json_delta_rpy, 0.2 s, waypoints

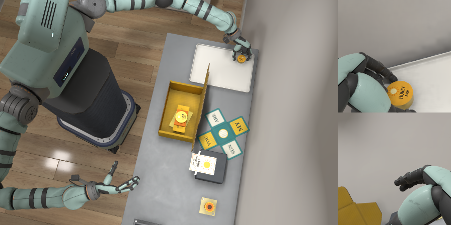R 507 -262 236, 19 97 -13, 95 -15 27, 81, tips 13 -10 103, 18 89 104, 3 90 105. L 702 438 16, 23 -50 -84, -91 -42 0, 32, tips 13 -8 104, 13 -70 105, 5 -36 62. Base. Camera 681 -267 1280, -12 24 -96, 89 45 0

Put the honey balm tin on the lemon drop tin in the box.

{"right": {"position": {"x": 0.4, "y": 0.5, "z": 0.0}, "rotation": {"roll": 0.6, "pitch": -0.2, "yaw": -0.4}, "thumb": {"thumb_x": 0.0, "thumb_y": 0.1, "thumb_z": 0.0}}, "left": {"position": {"x": 0.1, "y": -0.1, "z": -0.8}, "rotation": {"roll": 0.4, "pitch": 0.1, "yaw": -0.3}, "grip": 0.30, "thumb": {"thumb_x": -0.1, "thumb_y": -5.5, "thumb_z": 0.8}, "index": {"index_x": 0.0, "index_y": 4.4, "index_z": 0.0}, "middle": {"middle_x": 0.0, "middle_y": 0.0, "middle_z": 0.1}}}
